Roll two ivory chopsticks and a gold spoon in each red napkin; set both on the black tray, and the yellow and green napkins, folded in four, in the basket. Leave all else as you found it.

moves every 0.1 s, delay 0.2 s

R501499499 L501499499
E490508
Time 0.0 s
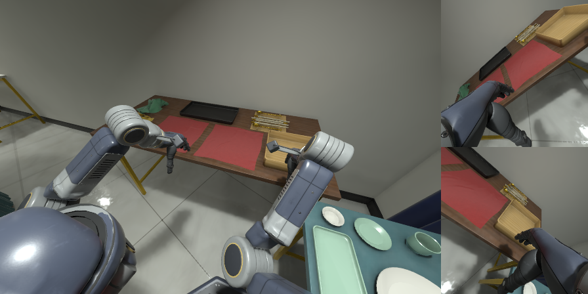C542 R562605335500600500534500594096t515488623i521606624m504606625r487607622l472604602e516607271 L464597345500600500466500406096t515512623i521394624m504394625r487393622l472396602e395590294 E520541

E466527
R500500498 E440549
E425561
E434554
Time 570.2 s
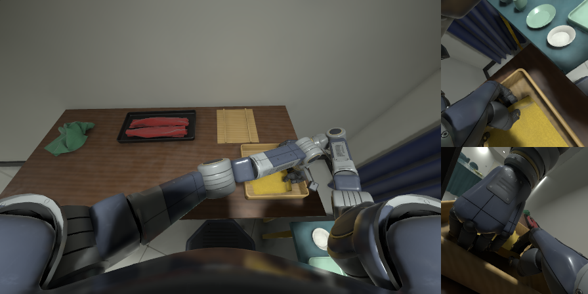C558 R574661335459591495409459498002t516542622i521557625m504560624r487555622l473557609e595615271 L575661308460592500408460499001t515458622i521442624m504440624r487444622l473441609e498596287 E500557

hold
L499499499500500499500t501496499
R500499499500500499500t500501500i500498500r500502500l500502500 L500499499t500499500i499501500r500498500l500499500
R500499499500500498500t500493501i500503500m500502501r500506500l499506500 L500499499500500498500t500507502i500497501m500497501r500494500l500495500
R500498499500500498500t499486502i500509500m500506501r500509500l499510500 L500499499500500497500t500514502i500492501m500494501r500491499l500490500
R500498499500500497500t499490502i500507501m500503501l500506500 L499499499t500511502i500495501m500496501r500494499l500494500
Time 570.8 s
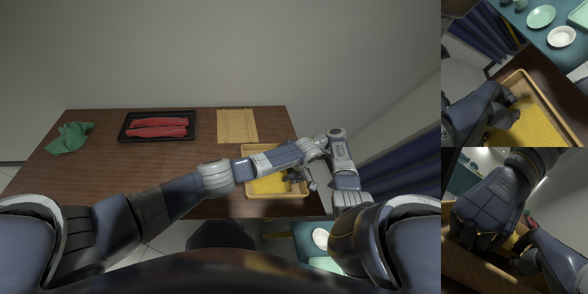C558 R574661335459591495409459498002t516542622i521557625m504560624r487555622l473558609e595615271 L575661308461592500408461499002t515458622i521442624m504440624r487443622l473441609e497597287 E500557

R499499499500500497500t500489501i500509501m500507501r500509500l500509500 L499498499501500497500t500512501i500492500m500491500r500492500l500492500
R499499499500500497500t500495500i500504500m500503500r500505500l500504500 L499498499501500496500t500504500i500497500m500495500r500497500l500497500
R499498499500500497500t500493500i500506500m500506500r500506500l500506500 L499498499500500497500t500506500i500494500m500491500r500494500l500494500
R500497499500500496500t500497500i500502500m500502500r500502500l500502500 L499497499500500497500t500503500i500497500r500497500l500497500
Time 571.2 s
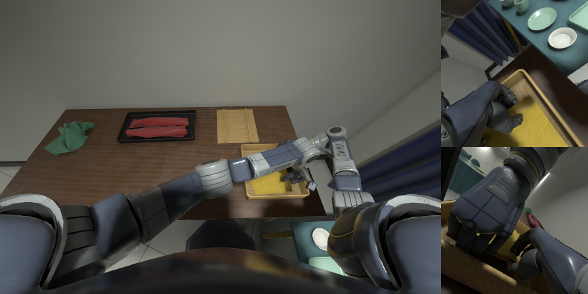C558 R575661335463593495407463498021t515529624i521565626m504565625r487565622l472568609e596615271 L575661308464593500407464498021t515471624i521435626m504434625r487434621l472432609e495599288 E500557

R500497498500500496500t500497500i500503500m500503500r500503500l500503500 L499497498500500496500t500504500i500497500m499494500r500497500l500497500
R500495498501500496500t500498500i500502500r500502500 L500496499500500496500i500498500r500498500l500498500
R499494499501500496500 L500494500500500496500t500502500
R499494499500500496500 L500493499500500496500m500499500
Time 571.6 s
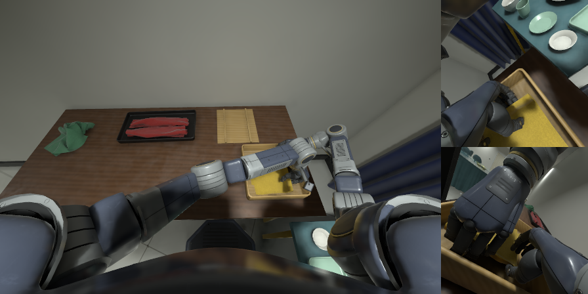C558 R575660335468594495405468498032t515524624i521570625m504570625r487570622l472573609e596615270 L575660308469595500405469498033t515476624i521430625m504426625r487429621l472427609e492602288 E500557

R500495499500500496500 L499494499500500496500m501500500
R500496499 L499496499500500497500m501501500
R499497499500500499500 Lm500503500
Lm500503500
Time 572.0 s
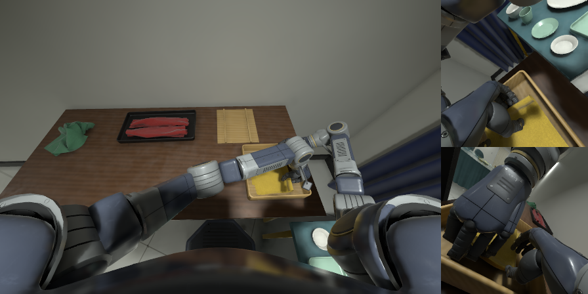C558 R576658335473596495404473498035t515522624i521571625m504572625r487572622l472574609e596615269 L576658309475597500403475498037t515478624i521428626m504424625r487428621l472426609e489604289 E500557

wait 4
L498499499
hold
hold
hold
